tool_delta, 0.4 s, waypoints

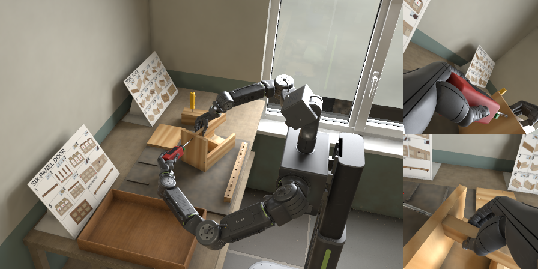R 8 1136 1583, -17 86 -48, -82 15 55, 12, tips 6 26 104, 16 50 104, 3 51 105, -11 51 102, -25 50 92. L -112 1122 1403, 54 0 84, 84 -1 -54, 34, tips 20 -16 104, 14 -64 105, 2 -61 105, -10 -58 101, -23 -59 92. Base. Camera 2134, 1 58 81, 100 -2 0

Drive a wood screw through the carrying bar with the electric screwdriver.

R506498505500501500489t514549465i500476488m501486493r501494498l502496499 L502503516498501501485t500452473i502527491m502517494r500504499l500500500 B500500500
